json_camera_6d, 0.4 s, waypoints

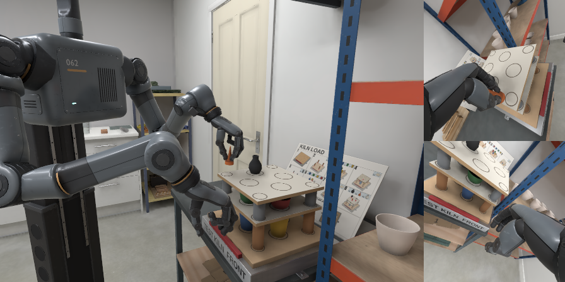R -1 207 577, 0 98 21, 97 -5 24, 38, tips 17 20 124, 26 74 124, 6 74 125, -13 41 67. L 59 50 814, 1 98 21, -96 -4 26, 5, tips 17 -34 123, 24 -56 125, 6 -55 125, -13 -42 56. Base. Camera 498, 0 -98 -21
{"right": {"position": [-0.001, 0.207, 0.577], "rotation": [-0.247, -0.200, 0.948, 0.969, -0.053, 0.241], "gripper": 0.038, "thumb": [0.017, 0.020, 0.124], "index": [0.026, 0.074, 0.124], "middle": [0.006, 0.074, 0.125], "ring": [-0.013, 0.041, 0.067]}, "left": {"position": [0.059, 0.050, 0.814], "rotation": [-0.262, 0.202, -0.944, -0.965, -0.045, 0.259], "gripper": 0.005, "thumb": [0.017, -0.034, 0.123], "index": [0.024, -0.056, 0.125], "middle": [0.006, -0.055, 0.125], "ring": [-0.013, -0.042, 0.056]}, "base": [0.000, 0.000, 0.000]}

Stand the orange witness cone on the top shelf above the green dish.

{"right": {"position": [-0.001, 0.207, 0.577], "rotation": [-0.247, -0.201, 0.948, 0.969, -0.053, 0.242], "gripper": 0.038, "thumb": [0.017, 0.020, 0.124], "index": [0.026, 0.073, 0.124], "middle": [0.006, 0.074, 0.125], "ring": [-0.013, 0.041, 0.067]}, "left": {"position": [0.103, 0.063, 0.742], "rotation": [-0.263, 0.194, -0.945, -0.965, -0.049, 0.258], "gripper": 0.000, "thumb": [0.018, -0.045, 0.120], "index": [0.024, -0.050, 0.123], "middle": [0.006, -0.050, 0.123], "ring": [-0.013, -0.042, 0.057]}, "base": [0.000, 0.000, 0.000]}
